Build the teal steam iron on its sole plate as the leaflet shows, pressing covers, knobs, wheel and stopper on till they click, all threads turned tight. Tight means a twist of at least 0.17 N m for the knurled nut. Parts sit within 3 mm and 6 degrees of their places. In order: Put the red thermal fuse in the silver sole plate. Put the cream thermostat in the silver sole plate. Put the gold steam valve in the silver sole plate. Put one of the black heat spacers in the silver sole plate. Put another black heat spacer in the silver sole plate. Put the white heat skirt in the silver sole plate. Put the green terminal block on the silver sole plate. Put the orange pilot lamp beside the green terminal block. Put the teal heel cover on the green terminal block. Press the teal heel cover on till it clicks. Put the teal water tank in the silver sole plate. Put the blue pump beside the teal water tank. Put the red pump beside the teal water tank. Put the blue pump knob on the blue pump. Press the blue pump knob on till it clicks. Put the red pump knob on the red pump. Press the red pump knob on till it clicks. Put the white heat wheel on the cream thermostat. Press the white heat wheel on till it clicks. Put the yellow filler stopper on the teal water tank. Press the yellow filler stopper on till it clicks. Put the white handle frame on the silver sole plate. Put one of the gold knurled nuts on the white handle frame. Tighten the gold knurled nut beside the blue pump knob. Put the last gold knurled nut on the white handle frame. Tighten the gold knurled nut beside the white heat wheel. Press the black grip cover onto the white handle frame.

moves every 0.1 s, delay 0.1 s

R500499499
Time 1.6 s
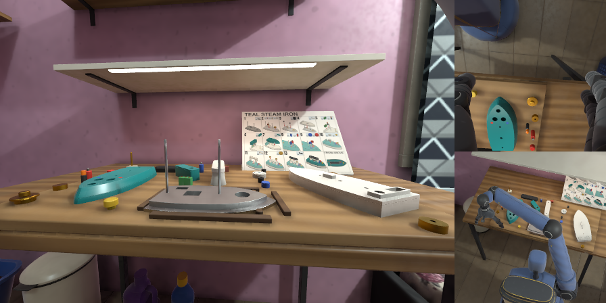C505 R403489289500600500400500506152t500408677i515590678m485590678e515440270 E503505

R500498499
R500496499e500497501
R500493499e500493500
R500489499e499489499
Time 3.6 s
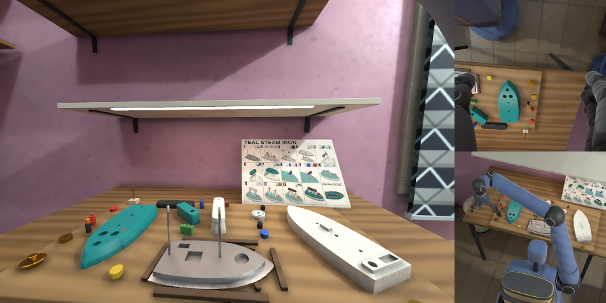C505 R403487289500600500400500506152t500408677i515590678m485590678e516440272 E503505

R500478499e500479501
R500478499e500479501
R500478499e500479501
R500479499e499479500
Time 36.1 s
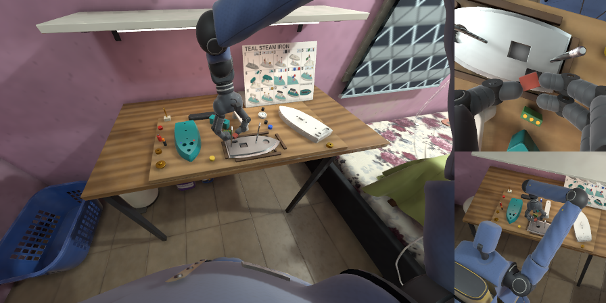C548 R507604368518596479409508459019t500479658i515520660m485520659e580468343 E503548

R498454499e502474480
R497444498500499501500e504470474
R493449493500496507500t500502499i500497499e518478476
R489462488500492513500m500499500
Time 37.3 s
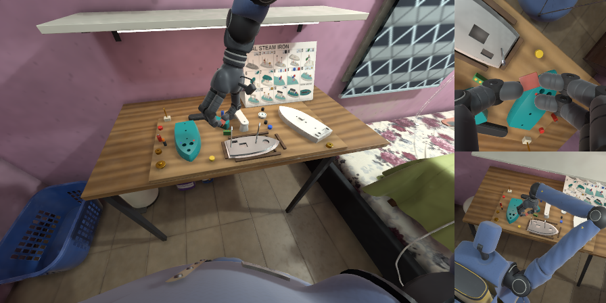C548 R492579355473595487433472431017t500479658i515520660m485517658e616468329 E503548

R484500483507490519500e540532498
R484501483508490519500e538533498
R483500483508490519500e535535498
R483501482509490519500e533537498
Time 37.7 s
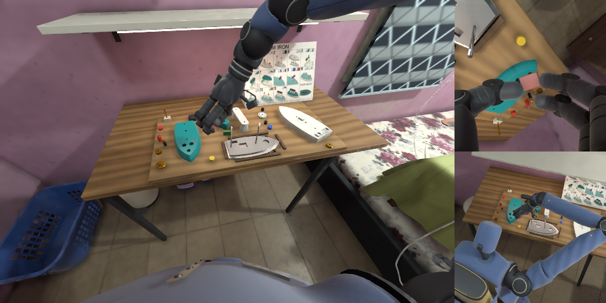C548 R485580348451587491454465419016t500479658i515520660m485516658e631479328 E503548

R483501482510491518500e531537499
R484501482510492518500e528537500
R484502483510492518500e526539501
R484504483511492518500e523541502
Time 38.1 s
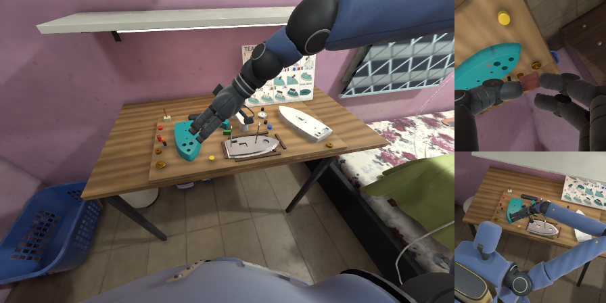C548 R477580340430571495476469408016t500479658i515520660m485516658e643496328 E503548

R486520485510494516500e518547507
R488539488508496512500
R492551493505498507500
R497554497502499503500e504549515
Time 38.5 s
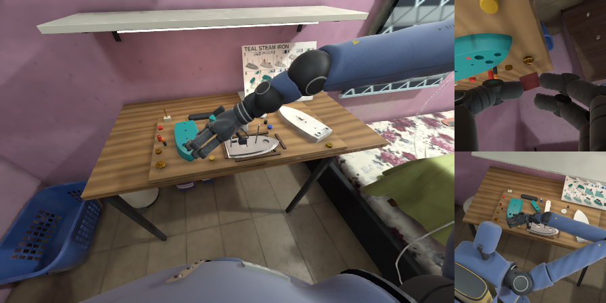C548 R472593336419559497487478403016t500479658i515520660m485516658e647514334 E503548

R499543498e504537510
R500528499e503525505
R499514499t500504499e504513502
Rt500502500i500496499m500501501e502505500
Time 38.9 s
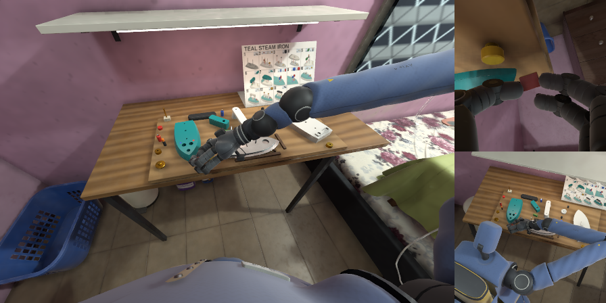C548 R472606335419558497488478403016t500479658i515520660m485516658e647524337 E503548

R499500499500500500500m500502501
hold
hold
R499502499
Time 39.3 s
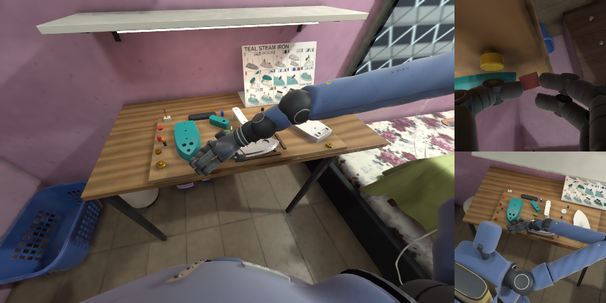C548 R472607335418558497488478403017t500479659i515520660m485518659e647526337 E503548

R498506499500500499500
R498509499
R498509499500500499500
R499505499
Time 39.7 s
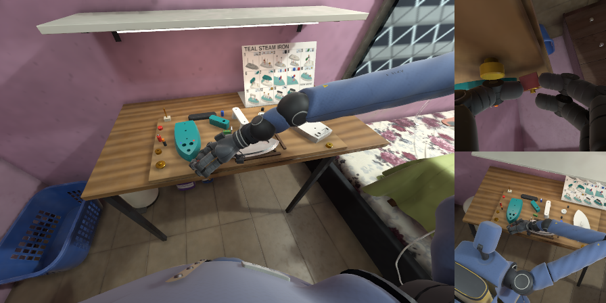C548 R472611335419559497488477403017t500479659i515520660m485518659e646528338 E503548

R499501499500500499500
hold
hold
Ri500497499
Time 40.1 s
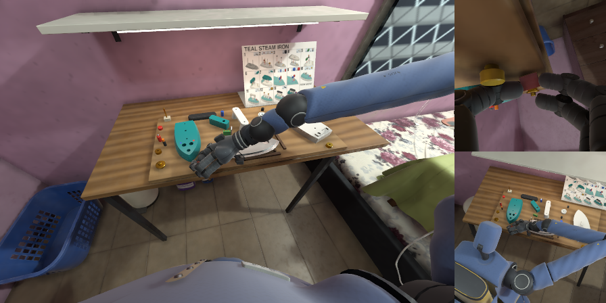C548 R472611335420559497488477403017t500479659i515520660m485518659e645528339 E503548

Rt500501500i500499500
Rt500499500i500501500
Rt500498500i500502500m500502500
Rt500496500i500503500m500504500
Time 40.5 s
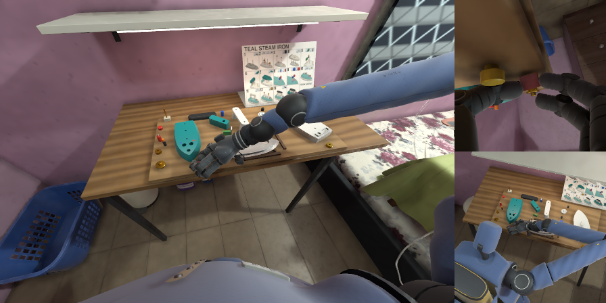C548 R472611335420559497488477403019t500478659i515521660m485518659e645528339 E503548

Rt500495500i500504500m500505500
Rm500504500
Rm500503501
hold
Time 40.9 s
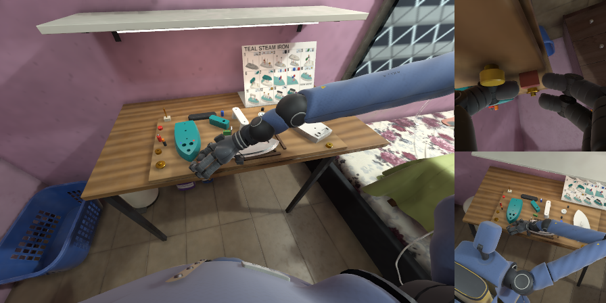C548 R472611335420559497488477403028t500474659i515525660m485523659e645528339 E503548

hold
hold
Rm500501500
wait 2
Rt500501500
Rt500499500i500502500m500502500
R499497499500500497500
R499494499500500493500e487474503
R498491499500501488500
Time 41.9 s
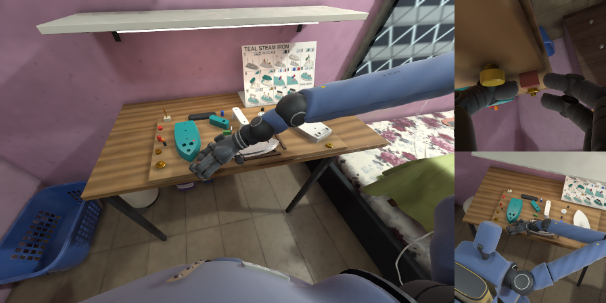C548 R472611335421561497487478403031t500473659i515526660m485526660e642523340 E503548

R497489499499501484500
R497488499499501483500
R498488499500501482500
R499488499500501482500e456444501
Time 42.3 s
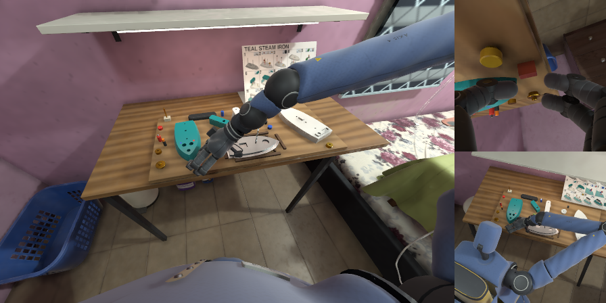C548 R472607335434575497482480404032t500472659i515527660m485526660e632506342 E503548

R498488499500501482500e454445498
R497488499500501482500
R497488499500501482500
R498488499501501482500
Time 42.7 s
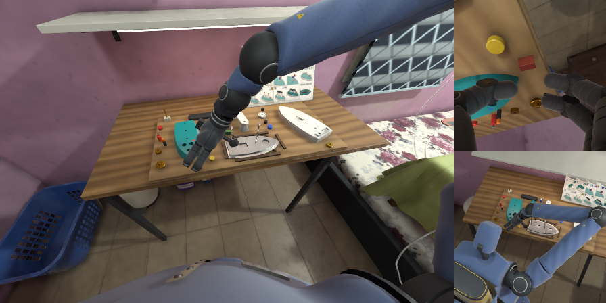C548 R472602335457590498475486404032t500472659i515527660m485526660e607479342 E503548

R498489499501501483500
R498492499500501483500e451466492
R498495499500501484500e451471493
R498504499500501488500e461484499
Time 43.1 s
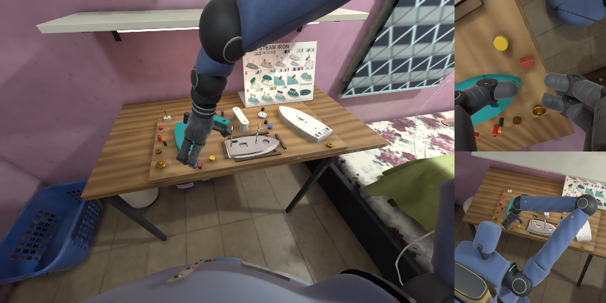C548 R473598336480598498471492405032t500472659i515527660m485526660e587464339 E503548

R498512499501501493500
R499510499
R500504499500500499500
hold
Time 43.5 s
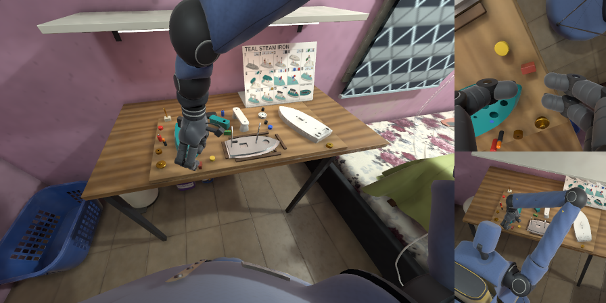C548 R473602336488599499469496405032t500472659i515527660m485526660e580464340 E503548

hold
R499506500
R499514500501500500500
R499519500
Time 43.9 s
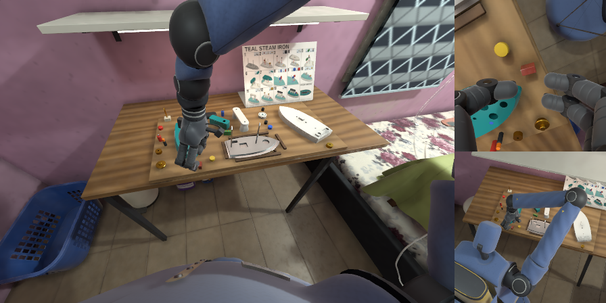C548 R473604336489599499469495405032t500472659i515527660m485526660e579466342 E503548

R499518500
R500516500
R500513499e496507506
R500507499e497503502
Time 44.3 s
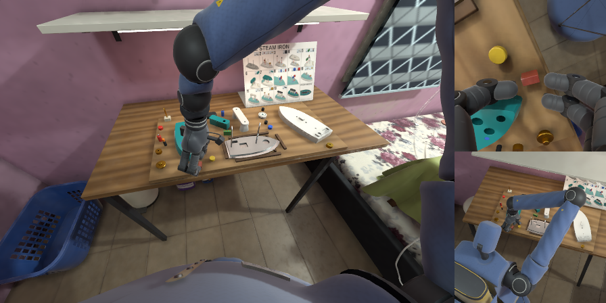C548 R473612336489599499469496405032t500472659i515527660m485526660e577470345 E503548

Re500502501
hold
Rt500506500i500491500m500492500
Ri500489500m500490500
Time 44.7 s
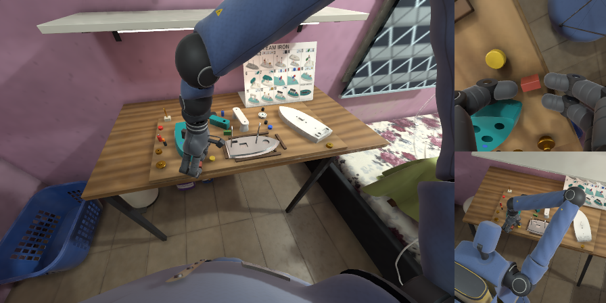C548 R473613336489599499469496405032t500472659i515527660m485526660e576470345 E503548

Ri500494500m500495500
Rt500503500i500496500m500495500
Rt500499499i500499499m500500499
Rt500500498i500497498m500498499
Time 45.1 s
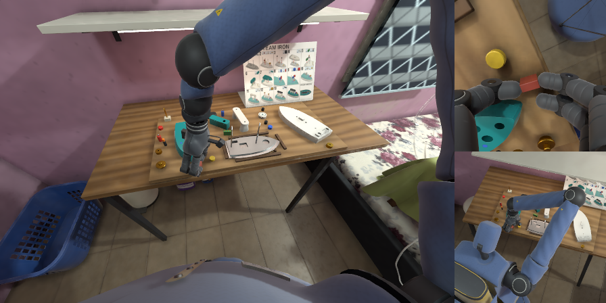C548 R473613336489599499469496405018t500478659i515519661m485518660e576470345 E503548

Rt500502497i500496497m500498498
Ri500496498
R499498499t500504499i500495499m500497500
R499496499m500497500
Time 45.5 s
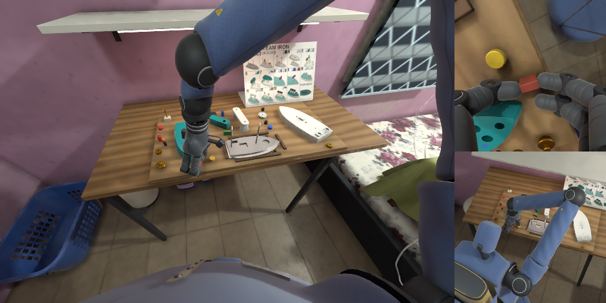C548 R473613336489599500469496405017t500477657i515518660m485516658e576470345 E503548

R499492499t500504499
R499487499t500505499i500494498m500498500
R499487499i500493498
R499493500t500505498i500493497m500499500
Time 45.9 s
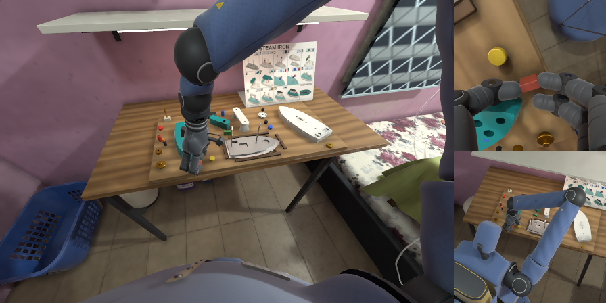C548 R473610336488599500469496405015t500478658i515518661m485514659e577469344 E503548

hold
hold
hold
R499486499
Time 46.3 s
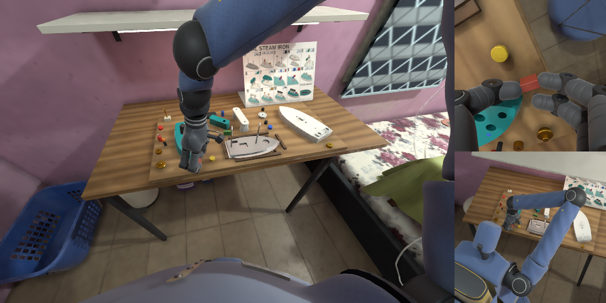C548 R473609336489599499469496405015t500478659i515518661m485513659e578468343 E503548

R499471499e509484485
R499454498e514475476
R500445499500498499500e517472472
R506445505501489498500e520474471
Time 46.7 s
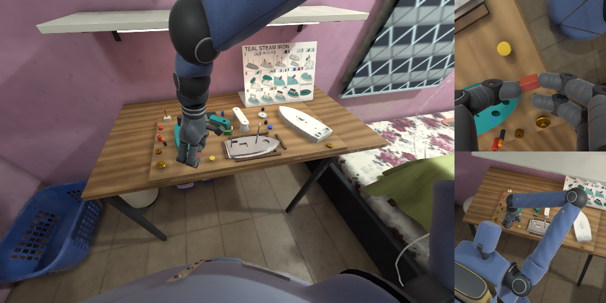C548 R473595336488599500469496405015t500478659i515518661m485513659e583458334 E503548

R513453511501479498500e521478472
R520470516501470498500e519485478
R525487519501464497500e514490485
R526498521501461497500e505487484
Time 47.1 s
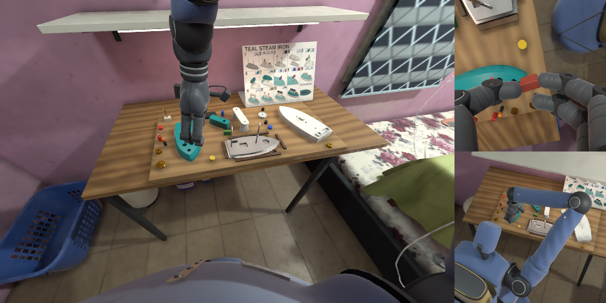C548 R478579340491600498496498400015t500478659i515518661m485513659e590451326 E503548

R526500521501461497500e502485483
R526499520501461497500i500492496m500499500e502488485
R526499520501461498500e502492489
R527499520500461498500e501492490
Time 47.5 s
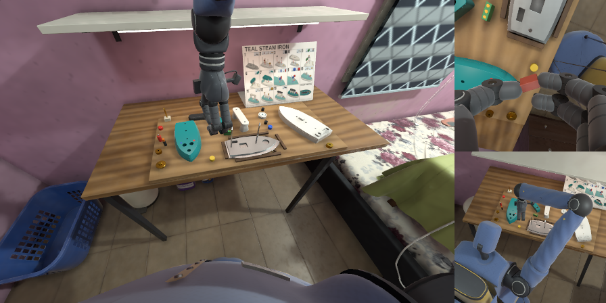C548 R490578349496600495550497414015t500478659i515518661m485513659e592446319 E503548

R527500521499460498500e498493492
R527503521499460498500e495493493
R523515518499465499500e493498501
R517534513499473499500e491509515
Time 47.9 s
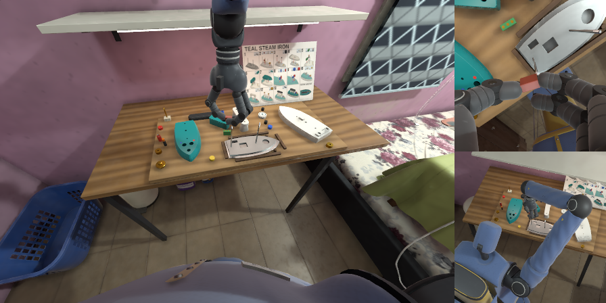C548 R504579360502600492592495461014t500478659i515518661m485512658e591443315 E503548

R511548508499484499500e491519526
R505551503e492523530
R500543500e494521526
R499530498501500500500e500521522
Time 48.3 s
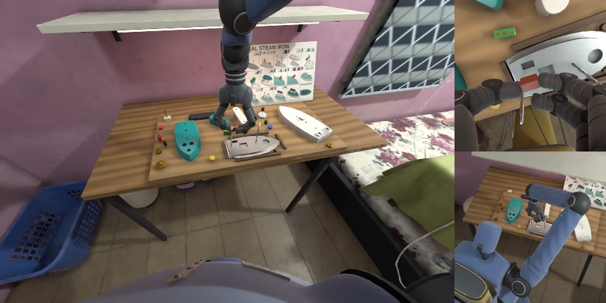C548 R508597362504599490598494481014t500478659i515518661m485512658e588449324 E503548

R499515498e506518516
R499505499
hold
hold
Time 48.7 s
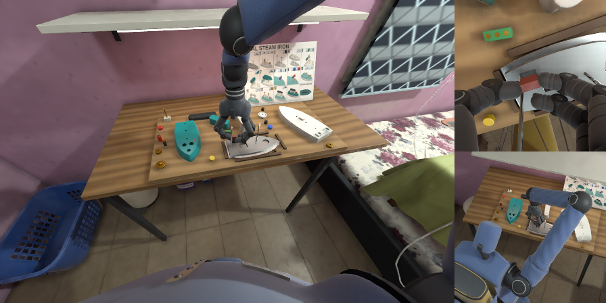C548 R508606362504599491598494481014t500478659i515518661m485512658e588456330 E503548

hold
hold
R499504499
R499509499500499500500
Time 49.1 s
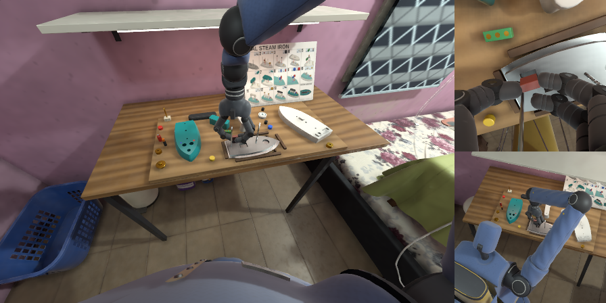C548 R508606362504599491598494481014t500478659i515518661m485512658e588456330 E503548

R499510499
R499507499
R499503499
hold
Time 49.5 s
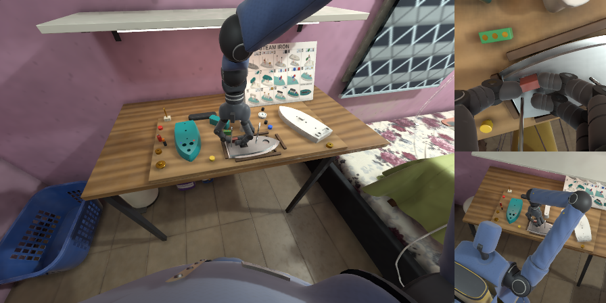C548 R508610362504599491598494482014t500478659i515518661m485512658e587458333 E503548

R499500499
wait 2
R499500499
R499501499t500504499i500493497
Rt500501500i500498499
Rt500499500i500501500m500501500
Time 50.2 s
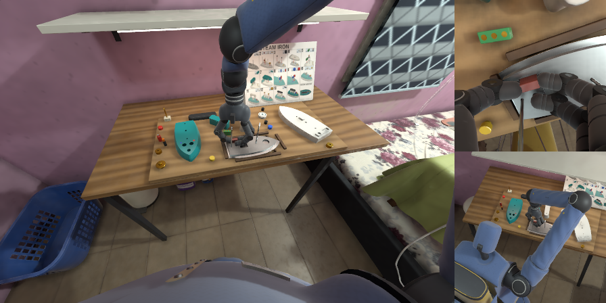C548 R508610362505600491598494482014t500478659i515518661m485512658e587458333 E503548

Rt500497500i500502500m500502500
Rt500496500i500504500m500504500
Rt500495500i500505500m500505500
Rt500494501i500506501m500509501
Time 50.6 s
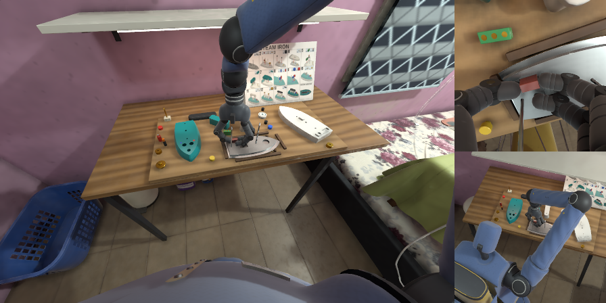C548 R508610362504600491598494482019t500476658i515520660m485514658e587458333 E503548

Ri500505501m500508501
Ri500504501m500506501
Ri500504501
hold
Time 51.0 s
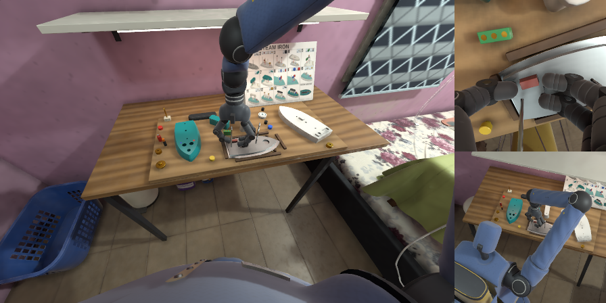C548 R508610362504600491598494482030t500472658i515525660m485523660e587458333 E503548

Ri500502501
Rt500499502
Rt500500501
Rt500503500i500499500m500499500
R499498499t500505499i500497499m500498499
R499487499t500506498i500496498m500497499
R499472499t500500501i500499500m500501500e502485485
R499455499t500498501m500502501
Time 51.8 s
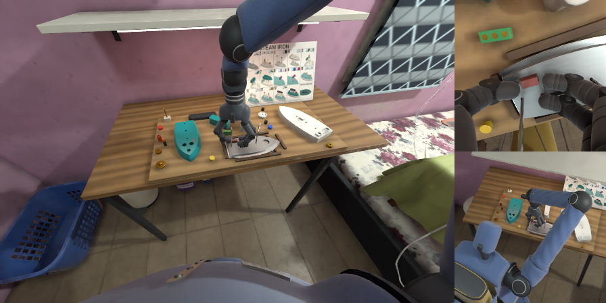C548 R508607362504600491598494482023t500477657i515523659m485521659e588455329 E503548

R495446501501499499500t500494501i500505501m500507501
R482451508502496500500t500493501i500507501m500507501
R467464517504492501500e477485489
R455483524506489502500t500497500i500503500m500503500e464493502
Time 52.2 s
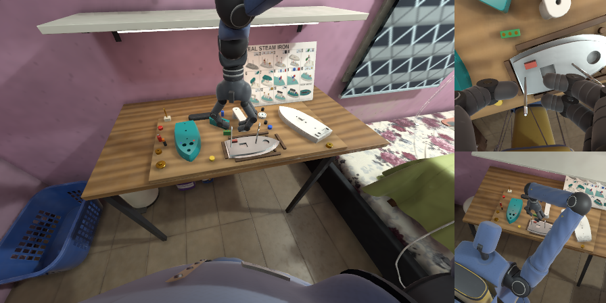C548 R505589364504600493599495484033t500472659i515527660m485527660e588447322 E503548

R448496528507488502500e458500510
R445503529508488502500e455504514
R445504529509487502500e455506513
R445503529509487502500e454507512
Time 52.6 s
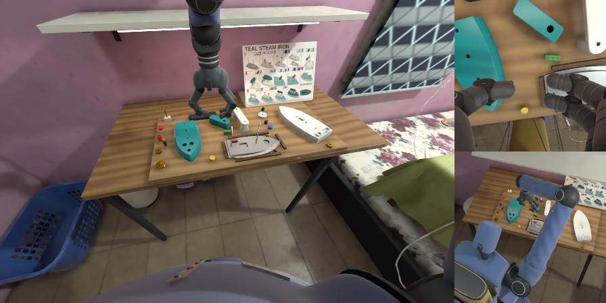C548 R485585376502600502600498500038t500469658i515530660m485530660e571446324 E503548

R445504529509487502500e454509511
R445505529509487501500e453510509
R445504530510487501500e452511507
R445504530510487501500e452512506
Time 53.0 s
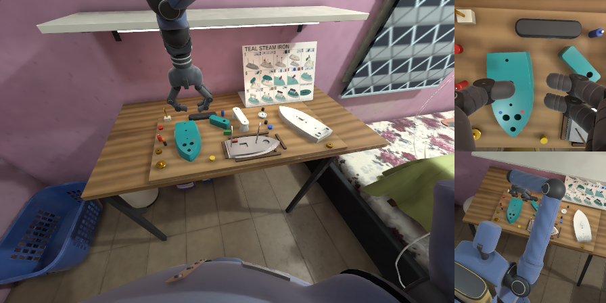C548 R460587390499599515598497521039t500469658i515530660m485530660e545449328 E503548

R445504530510487500500
R446505529510488500500e459523514
R448508528510488500500e469534524
R458520524508490500500e476538528
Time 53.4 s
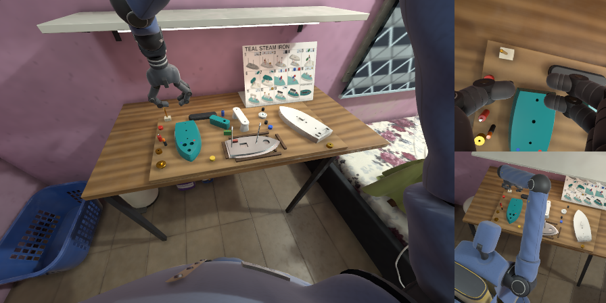C548 R437589404496596527592493538039t500469658i515530660m485530660e528458333 E503548

R469530517506493500500e481540528
R483529509504496500500e493535526
R494522503e500525519
R500511500502500501500
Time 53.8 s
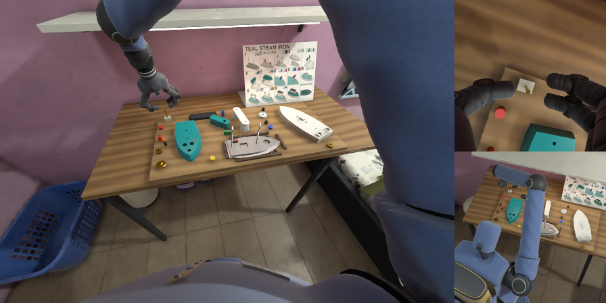C548 R426600410495594533588489546039t500469658i515530660m485530660e523471342 E503548

hold
hold
hold
hold
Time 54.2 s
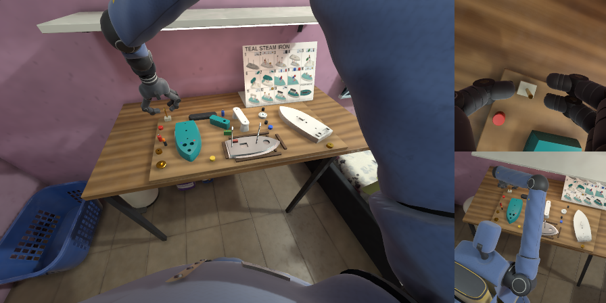C548 R426602410494594534588489546039t500469658i515530660m485530660e523472342 E503548

hold
R501499500
hold
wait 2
R499507499497499499500
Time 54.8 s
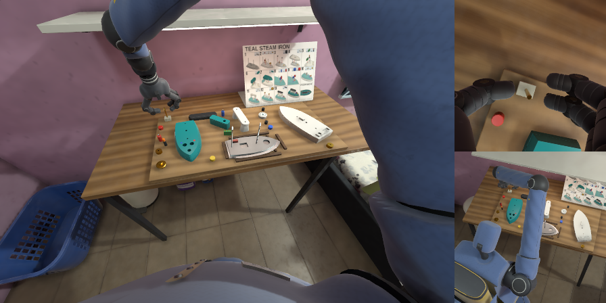C548 R426602410494594534588489546039t500469658i515530660m485530660e523472343 E503548

R499515499494497498500
R499520499494497498500
R500519499496498499500e500522514
R500516499e504523516
